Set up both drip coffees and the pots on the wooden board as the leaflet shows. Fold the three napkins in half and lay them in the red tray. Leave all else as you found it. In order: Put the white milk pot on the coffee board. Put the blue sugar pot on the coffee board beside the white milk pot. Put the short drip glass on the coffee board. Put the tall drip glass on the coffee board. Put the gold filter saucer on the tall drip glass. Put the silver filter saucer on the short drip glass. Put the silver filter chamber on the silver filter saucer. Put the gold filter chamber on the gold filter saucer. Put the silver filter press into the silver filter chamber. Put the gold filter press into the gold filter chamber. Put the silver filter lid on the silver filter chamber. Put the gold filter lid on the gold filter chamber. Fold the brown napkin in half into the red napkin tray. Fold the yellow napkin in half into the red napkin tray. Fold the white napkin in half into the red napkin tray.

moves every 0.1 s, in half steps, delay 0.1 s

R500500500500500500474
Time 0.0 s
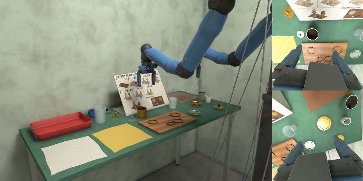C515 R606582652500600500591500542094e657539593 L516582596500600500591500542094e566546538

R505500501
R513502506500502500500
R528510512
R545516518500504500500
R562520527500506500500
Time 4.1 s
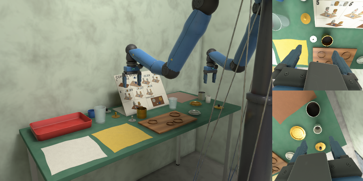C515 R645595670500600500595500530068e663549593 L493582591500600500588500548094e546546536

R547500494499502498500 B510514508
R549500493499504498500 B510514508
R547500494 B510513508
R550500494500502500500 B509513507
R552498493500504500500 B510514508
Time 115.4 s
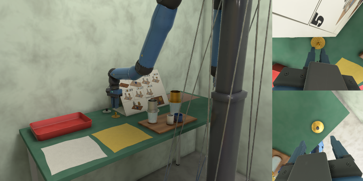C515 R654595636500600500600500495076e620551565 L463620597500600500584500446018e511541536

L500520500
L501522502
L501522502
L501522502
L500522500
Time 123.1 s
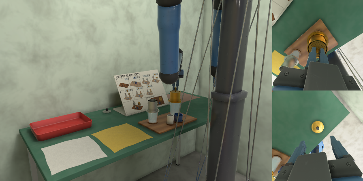C515 R654595636500600500600500495076e620551565 L564589594500600500597500478013e541549519

L500510500
L500510500
L500510500
L499510498
L499512498
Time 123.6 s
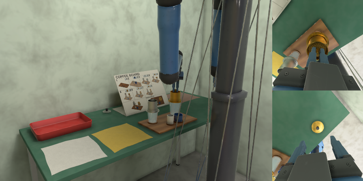C515 R654595636500600500600500495076e620551565 L564592594500600500597500478013e541550519

L500512500
L500510500
L500510500
L500510500
L500510500
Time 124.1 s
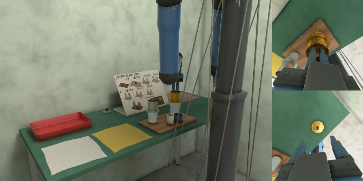C515 R654595636500600500600500495076e620551565 L564595594500600500597500478013e541550518

L500512500
L499512498
L500508500
L500508500
hold
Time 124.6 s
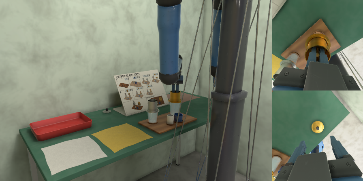C515 R654595636500600500600500495076e620551565 L564598593500600500597500478013e541550517

L500500500
hold
hold
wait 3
L499500498500500500510
L499500498499500503509
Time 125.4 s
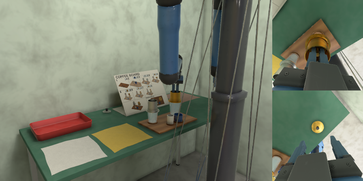C515 R654595636500600500600500495076e620551565 L564598594500600500597500478013e541550518

hold
L501500502500500500500
hold
L500498500
hold
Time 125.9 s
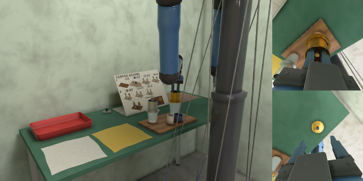C515 R654595636500600500600500495076e620551565 L564598594500600500597500478022e541550518

hold
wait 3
L500494500
L500484500
L500470500
L499460498
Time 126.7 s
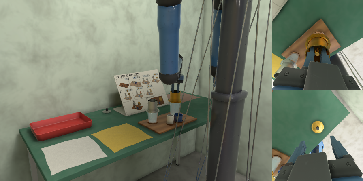C515 R654595636500600500600500495076e620551565 L564596594500600500597500478022e541550518

L495458499
L487462498
L470476496499504498500
L452490493499508498500
L431500489500510500500
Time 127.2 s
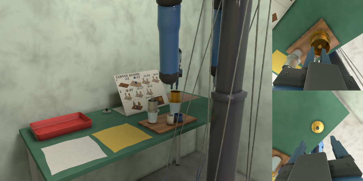C515 R654595636500600500600500495076e620551565 L560587593500600500597500476022e541550518

L417502488500512500500
L409502486500512500500
L404502486501514502500
L401504485499514503500
L401504485499514503500
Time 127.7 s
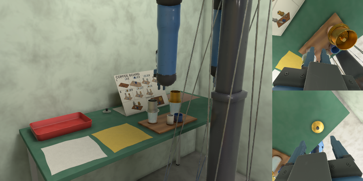C515 R654595636500600500600500495076e620551565 L538587590501600500594499466022e537550513

L401502485500514500500
L400502486500514500500
L400502486499514503500
L400504486499514503500
L401504488501516502500
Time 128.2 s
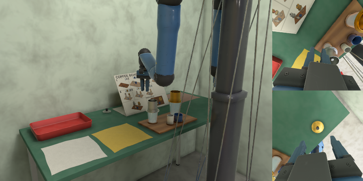C515 R654595636500600500600500495076e620551565 L511588585501600500588499453022e534550512

L402502490501516502500
L400502495499514503500
L401504504498514501500
L403504519500516500500
L405504532501518502500
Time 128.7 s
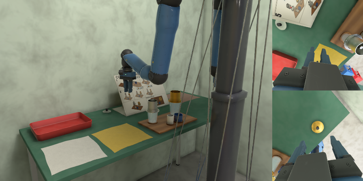C515 R654595636500600500600500495076e620551565 L486589583501600500582499443022e526549519

L411506546501516502500
L418506559501516502500
L429506569499516503500
L436506574499514503500
L447506572501512502500
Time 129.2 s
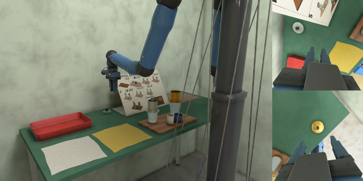C515 R654595636500600500600500495076e620551565 L460591596501600500571499429022e510541535

L456504567501512502500
L462504559501510502500
L466502549502508499500
L474502538502506499500
L480500530501506502500
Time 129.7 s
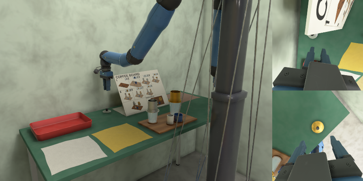C515 R654595636500600500600500495076e620551565 L449593612500600499564499423022e497527551

L489500520
L494500513
hold
hold
hold
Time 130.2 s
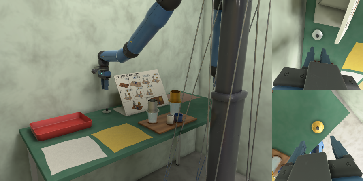C515 R654595636500600500600500495076e620551565 L445593618500600500561500421022e494520557

hold
R500506500e500508500 L500506500e500506500
R500520500e500520500 L500520500e500520500
R500534500e500534500 L500534500e500534500
R500546500e499540498 L500546500e498538501
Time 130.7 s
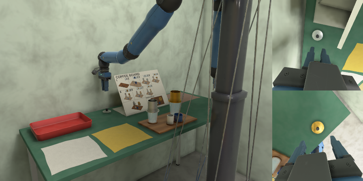C515 R654598636500600500600500495076e620553565 L445596618500600500561500421022e494522556

R500552500e499542498 L500552500e497536502
R500546500e499540498 L500544500e498538501
R500538500e500540500 L500538500e500540500
R500536500e500540500 L500538500e500540500
R502538499e500540500 L500538500e500542500
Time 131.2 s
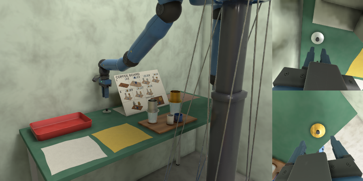C515 R654611636500600500600500495076e620564565 L445609618500600500561500421022e493532557

R502540499e500542500 L500538500e500542500
R500542500e500542500 L500542500e500542500
R500540500e500542500 L500542500e500542500
R499538498e500542500 L500538500e500542500
R500530500e501542502 L500530500e501546497
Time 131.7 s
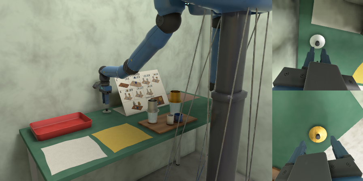C515 R654622636500600500600500495076e620575565 L444620618500600500561500421022e493544557

R500518500e501530502 L501518497e502534496
hold
L500498500
hold
hold
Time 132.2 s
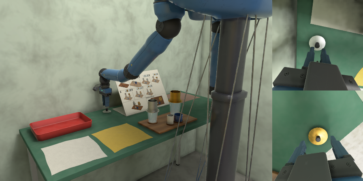C515 R654625636500600500600500495076e620581565 L445623618500600500561500421022e494550556

hold
R500502500500500500494 L501504502500502500512
R500504500 L501508502
R500508500 L502512503
R501512497 L505514504
R501516497500500500494 L505518504
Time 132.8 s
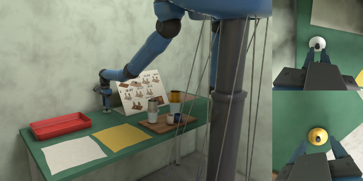C515 R654626636500600500600500495070e620581565 L445625618500600500560500420027e493549557

R502520499 L502518503
R500520500500500500494 L502518503
R500516500 L501520502
R501512497500500500494 L500518500
R501510497 L500514500
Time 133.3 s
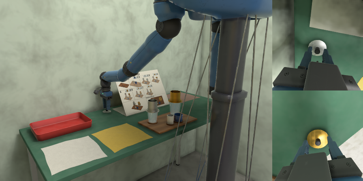C515 R654631636500600500600500495058e620581564 L446630619500600500560500420034e492546560

R500506500500500500494 L500512500
R500504500 L500506500
R500502500500500500494
hold
R500498500500500500496
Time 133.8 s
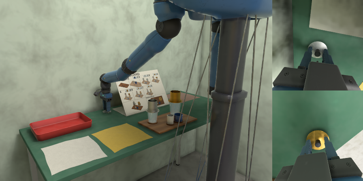C515 R654633636500600500600500495040e620581564 L445633619500600500560500420034e491544561

hold
hold
hold
R502500499500500500496 L500500500500502500496
hold
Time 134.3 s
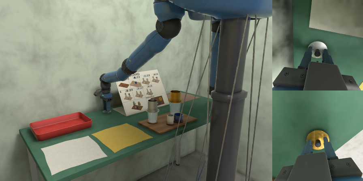C515 R654633636500600500600500495032e620581564 L445633619500600500560500420034e491544561

R500500500500500500496 L500500500500500500496
hold
R500500500500500500496
L500500500500500500496
R500500500501500502496
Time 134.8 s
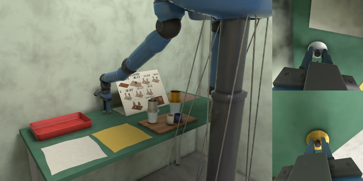C515 R654633636500600500600500495024e620581564 L445633619500600500560500420030e491543561

L500498500500500500496
R499500498500500500496
L502500499500500500496
R500500500500500500496
L500500500500500500496
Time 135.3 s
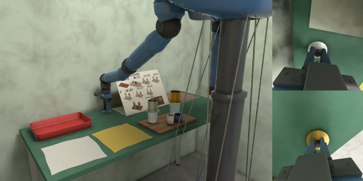C515 R654633636500600500600500495017e620581564 L445633619500600500560500420022e491543561

R500500500500500500496
R500500500500500500505 L500500500500500500496
hold
L499500498500500500496
hold
L502500499500500500496
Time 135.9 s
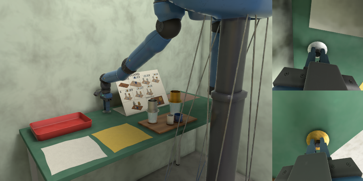C515 R654633636500600500600500495016e620581564 L445633619500600500560500420017e491543561

L502500499500500500505
hold
L500500500
hold
hold
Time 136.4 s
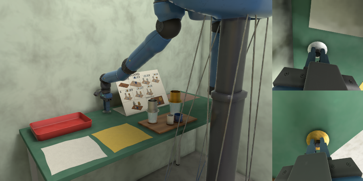C515 R654633636500600500600500495016e620581564 L445633619500600500560500420017e491543561

R500496500 L500496500
R500486500e500488500 L500486500e502494496
R502472499e500472500 L500472500e501474497
R502458499e500460500 L500458500e502468496
R502448499e501460502 L502448499e507474492
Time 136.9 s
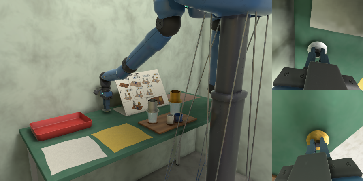C515 R654628636500600500600500495016e620579564 L445629619500600500560500420017e491541561

R500452500e501460502 L502452499e505470493
R500460500e500460500 L500460500e501462497
R500462500e500460500 L500462500e500462500
R500462500e500460500 L500460500e499462498
R500462500e500460500 L500462500e500460500
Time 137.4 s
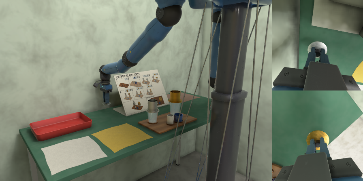C515 R654616636500600500600500495016e620568564 L446616619500600500560500420017e492532560

R500462500e500460500 L500462500e500460500
R500462500e500460500 L500462500e500462500
R500462500e500460500 L500462500e501464497
R500462500e500462500 L500462500e501464497
R500466500e499462498 L499468498e498460501
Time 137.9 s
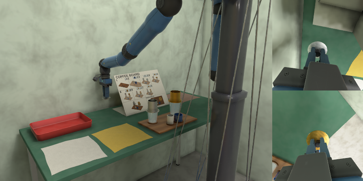C515 R654606636500600500600500495016e620557564 L445606619500600500560500420017e492522560

R499478498e499464498 L499478498e494452506
Re499480498 Le496470505
hold
hold
hold
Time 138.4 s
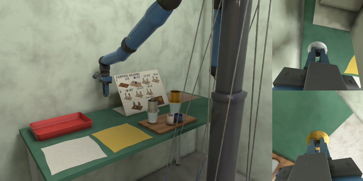C515 R654602636500600500600500495016e620551564 L445602619500600500560500420017e491513561

hold
R502498499 L506496494
L512494484500498500500
L520490467500496500500
L529486454500496500500
L538482439500494500500
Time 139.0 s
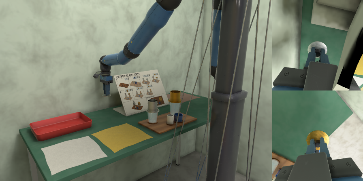C515 R654602636500600500600500495016e620551564 L448601616500600500561500421017e496523555

L545478430500492500500
L548478426500492500500
L550480427500492500500
L552480431499488498500
L556482433499484498500
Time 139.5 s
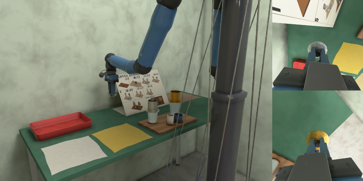C515 R654602635500600500600500495016e620551564 L458596600499600501565501424017e511541535

L560484436499478498500
L564484438499472498500
L567486443499470498500
L572490449500472500500
L576492456500472500500
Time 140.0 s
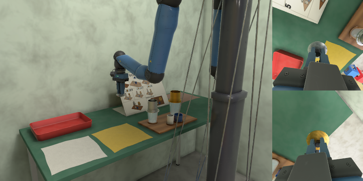C515 R654602636500600500600500495016e620551564 L475591582500600501579501439017e525549518

L579494461499472498500
L580498467499472498500
L582500471499472498500
L583500473499472498500
L584500474500474500500
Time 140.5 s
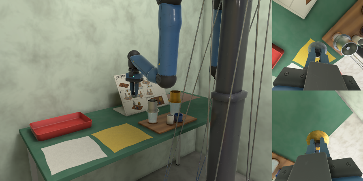C515 R654602635500600500600500495016e620551564 L499589571499600500593501465017e537551503

L581502476502474499500
L573502479501476497500
L559504482499484498500
L546508487
L530508492
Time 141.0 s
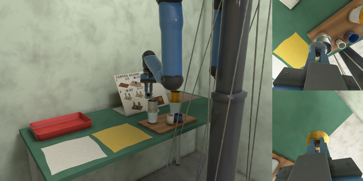C515 R654602635500600500600500495016e620551564 L519590564499600500599501486017e540550489

L519506496
L510504497
hold
L500498500
hold
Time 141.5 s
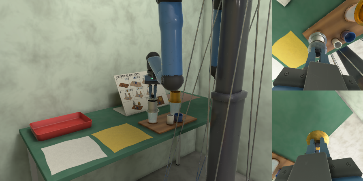C515 R654602635500600500600500495016e620551564 L524592563500600500599500486017e540549486

hold
L500504500
L500508500
L500510500
L500510500
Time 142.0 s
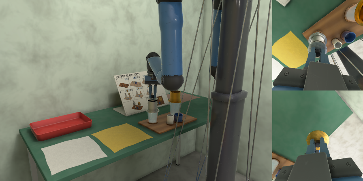C515 R654602635500600500600500495016e620551564 L524592563500600500599500486017e540549486

L500510500
L500510500
L500508500
L500506500
hold
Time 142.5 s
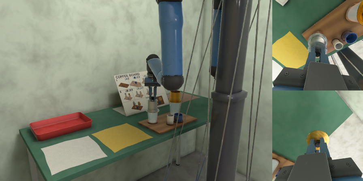C515 R654602635500600500600500495016e620551564 L524595563500600500599500486017e540549486

L500500500
hold
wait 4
L500500500500500500524
hold
hold
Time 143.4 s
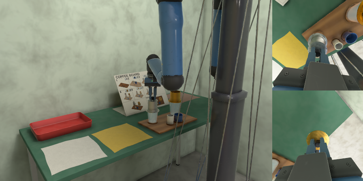C515 R654602635500600500600500495016e620551564 L524595563500600500599500486017e540549486

hold
hold
hold
hold
hold
R492496502500498500500 L500490500502502499510
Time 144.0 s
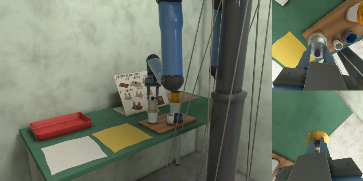C515 R654602635500600500600500495016e620551564 L524595563500600500599500486041e540549486

R480494505500496500500 L500480500502508499500
R461488509500490500500 L498470501500514500500
R445484513500486500500 L495466507498518501500
R429480518500484500500 L484474521500520500500
R420478521501482502500 L475486533500522500500
